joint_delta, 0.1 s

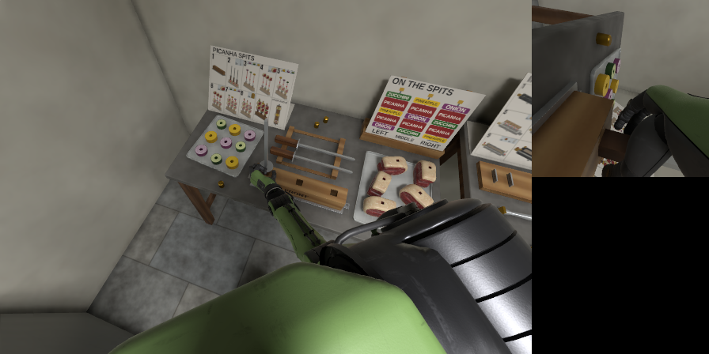R joints 6 2 53 13 -69, 558 -219 99, 69 -58 -43, 66 75 5, 48, tips 15 15 124, 24 78 125, 6 78 125, -10 40 66. Torso joints 877. Base. Camera 111 -27 895, 46 -20 -87, -40 -92 0

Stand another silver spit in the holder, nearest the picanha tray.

R491498516493498501t500500500i500500500m500500500r500500500 B500500500
